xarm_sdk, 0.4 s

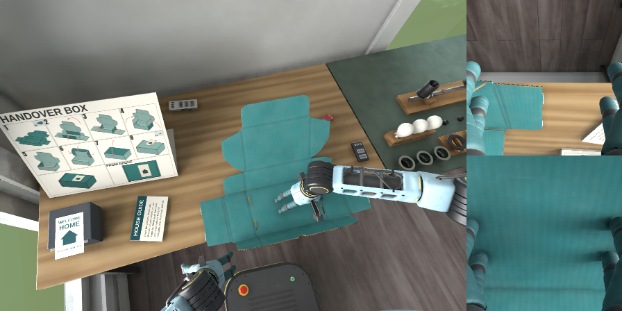R 391 -84 794, 0 0 -100, -7 100 0, 112, tips 19 -67 131, 19 67 131, -19 67 131, -19 -67 131. L 246 231 846, 23 -2 -97, -4 100 -3, 112, tips 19 65 131, 19 -65 131, -19 -65 131, -19 65 131. Base. Camera 221 182 1607, 41 -10 -91, -19 -98 2
right.set_servo_cartesian([390.8, -84.5, 794.1, -180.0, 0.2, -175.7])
right.set_gripper_position(850)
right.move_thumb(18.6, -66.7, 130.6)
right.move_index(18.6, 66.5, 131.0)
right.move_middle(-18.6, 66.5, 130.8)
right.move_ring(-18.6, -66.6, 130.8)
left.set_servo_cartesian([246.0, 230.9, 846.2, -177.9, 13.4, -177.2])
left.set_gripper_position(850)
left.move_thumb(18.6, 64.7, 131.4)
left.move_index(18.6, -65.0, 130.9)
left.move_middle(-18.6, -65.0, 130.8)
left.move_ring(-18.6, 65.1, 130.9)
base.move(0.0, 0.0, 0.0)

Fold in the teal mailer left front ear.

right.set_servo_cartesian([390.2, -85.6, 784.9, -179.7, 0.1, -176.1])
right.set_gripper_position(774)
right.move_thumb(18.5, -61.7, 132.6)
right.move_index(18.6, 63.6, 132.0)
right.move_middle(-18.6, 64.2, 131.9)
right.move_ring(-18.6, -63.7, 132.8)
left.set_servo_cartesian([252.0, 187.8, 821.8, -180.2, 22.4, -178.1])
left.set_gripper_position(847)
left.move_thumb(18.5, 65.9, 131.5)
left.move_index(18.6, -65.9, 130.7)
left.move_middle(-18.6, -65.9, 130.7)
left.move_ring(-18.6, 65.9, 130.8)
base.move(-0.1, 0.1, 0.0)
